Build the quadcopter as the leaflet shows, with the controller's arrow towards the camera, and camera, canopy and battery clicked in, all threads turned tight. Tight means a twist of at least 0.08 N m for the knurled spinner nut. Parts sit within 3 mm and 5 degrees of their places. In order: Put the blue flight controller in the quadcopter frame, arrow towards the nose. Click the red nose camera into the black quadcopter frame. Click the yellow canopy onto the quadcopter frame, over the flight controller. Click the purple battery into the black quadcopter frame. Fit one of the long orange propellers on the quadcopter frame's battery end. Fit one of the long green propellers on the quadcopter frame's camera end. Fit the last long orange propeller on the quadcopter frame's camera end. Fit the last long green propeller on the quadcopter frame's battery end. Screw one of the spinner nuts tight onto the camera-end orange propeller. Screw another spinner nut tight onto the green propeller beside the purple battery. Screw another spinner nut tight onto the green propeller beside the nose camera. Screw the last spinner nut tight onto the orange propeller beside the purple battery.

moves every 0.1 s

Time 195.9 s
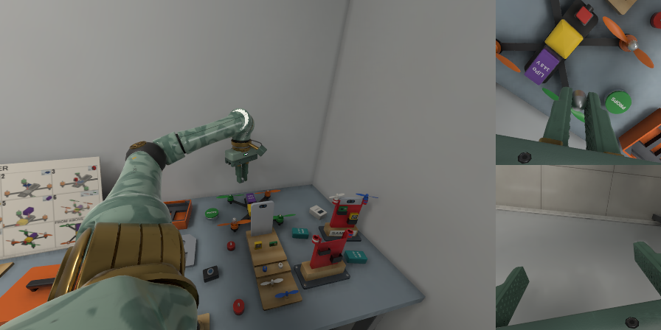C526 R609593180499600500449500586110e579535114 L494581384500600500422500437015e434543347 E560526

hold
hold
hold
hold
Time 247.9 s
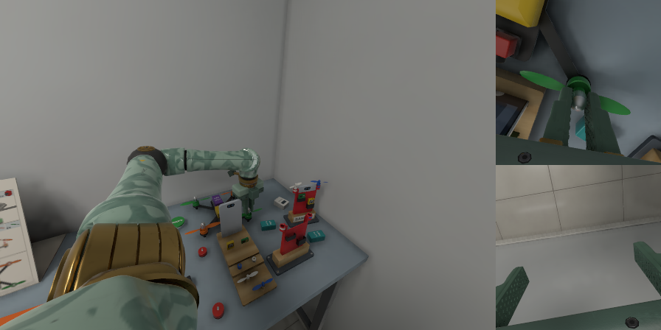C526 R609593180499600500449500586110e579534114 L500611375500600501587500550015e434546347 E560526

L499500500500554500500
L500500500500554500500
L500500500500554500500
L500500500500555500500
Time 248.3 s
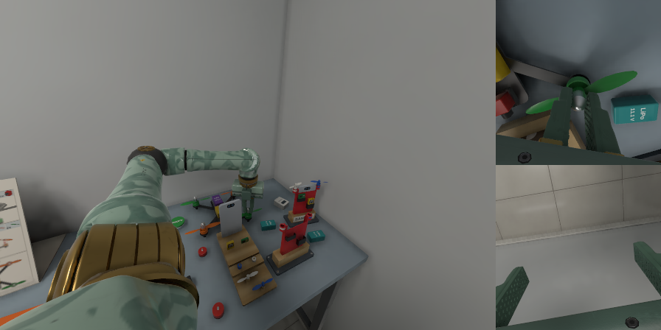C526 R609593180500600500449500586110e580535114 L500611375500600501597500474015e434546347 E560526

L500500500500555500500
L500500500500555500500
L500500500500555500500
L500500500500555500500
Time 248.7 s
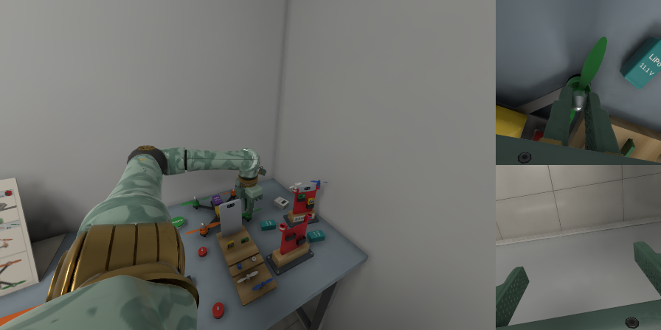C526 R609593180500600500449500586110e580535114 L500611375500600501549501413015e434546347 E560526

L500500500500547500510
L500499500500510500507
L500499500500471500500
L499500499500450500500
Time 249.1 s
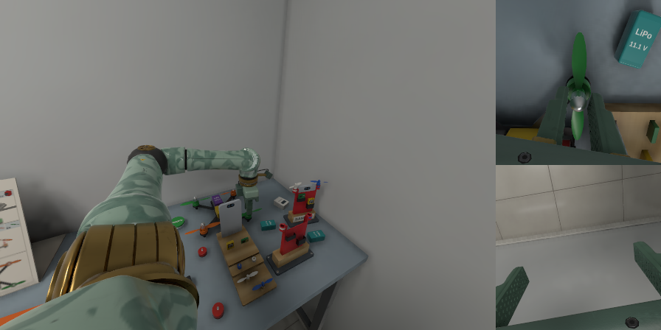C526 R609593180499600500449500586110e579534114 L500611375500600501533501405022e434546347 E560526

L499500499500446500500
L500500500500445500500
L500499500500445500500
L500499500500445500500
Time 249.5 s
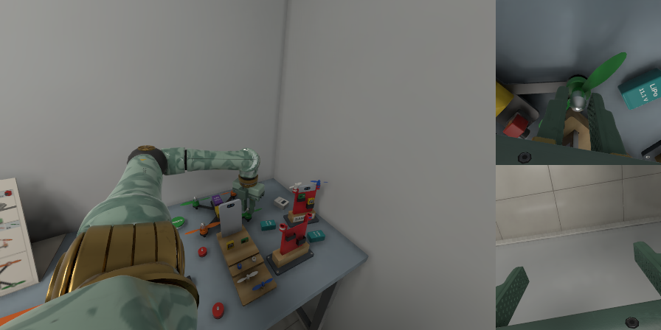C526 R609593180499600500449500586110e579534114 L500611375500600501590500457022e434546347 E560526

L499500499500446500500
L499500500500446500500
L500500500500446500500
L500499500500445501500
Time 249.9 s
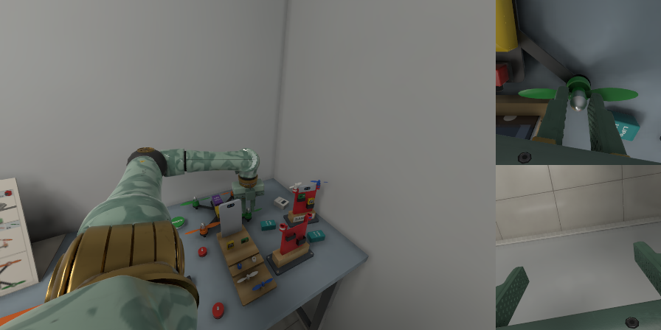C526 R609593180499600500449500586110e579534114 L500611375500600501595499533022e434547347 E560526

L499499499500445501500
L499499499500445500500
L500500500500446500500
L500500500500446500500
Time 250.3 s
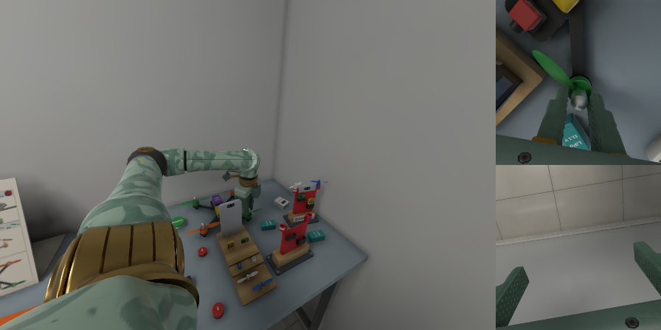C526 R609593180499600500449500586110e580534114 L500611375500600501543499590022e434546347 E560526

L500499500500453500478
L499500500500489500500
L499500500500529500500
L499500500500550500500
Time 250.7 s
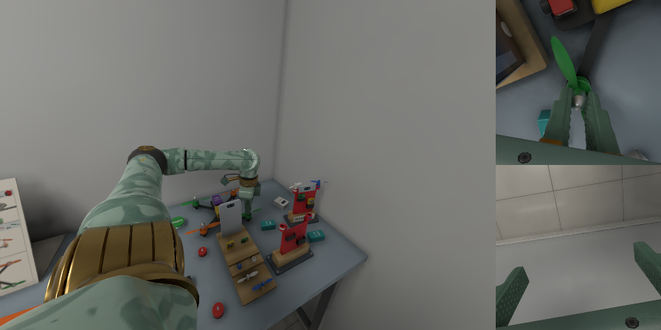C526 R609593180499600500449500586110e579534114 L500611375500600501525499597015e434546347 E560526

L500500500500555500500
L500500500500555500500
L499500500500554500500
L499500500500554500500
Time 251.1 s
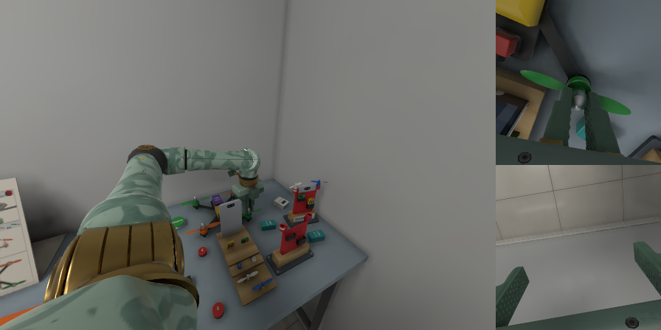C526 R609593180499600500449500586110e579534114 L500611375500600501587500550015e434546347 E560526

L499500500500554500500
L500500500500555500500
L500500501500555500500
L500500501500554500500
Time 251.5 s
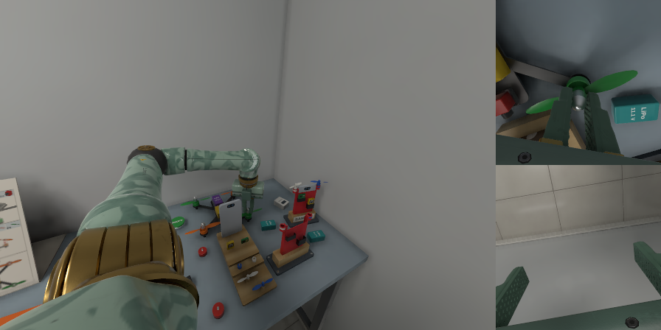C526 R609593180500600500449500586110e580535114 L500611375500600501597501474015e434546347 E560526

L500500500500555500500
L500500500500555500500
L500500500500554500500
L500500500500554500500
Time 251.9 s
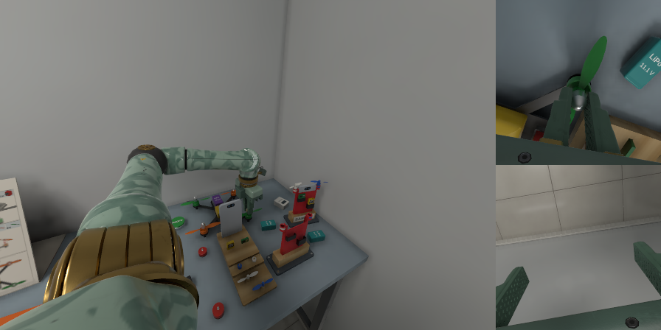C526 R609593180500600500449500586110e580535114 L500611375500600501549501413015e434546347 E560526

L500500500500547500510
L500500500500511500507
L500500500500472500500
L499499500500450500500
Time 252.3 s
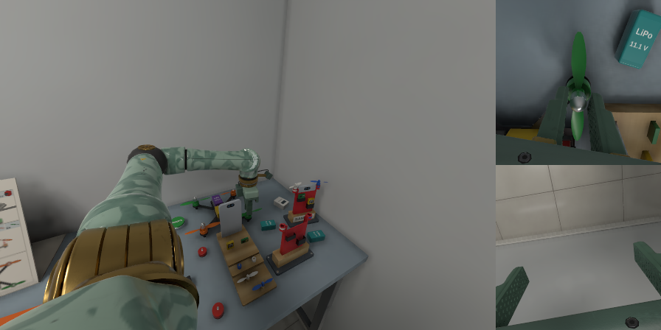C526 R609593180499600500449500586110e579534114 L500611375500600501532501405022e434545347 E560526

L499499499500445500500
L500499499500445500500
L500500499500446500500
L500499500500446500500e500502500
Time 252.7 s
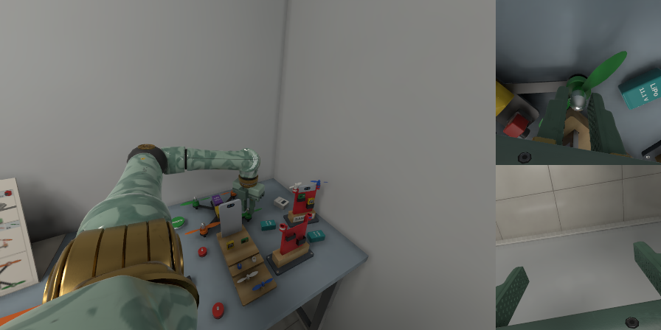C526 R609593180499600500449500586110e579534114 L500611375500600501590501456022e434545347 E560526

L500499500500446500500
L499500500500446500500e500502500
L499499500500445500500e499503499
L499500500500445500500e499503500
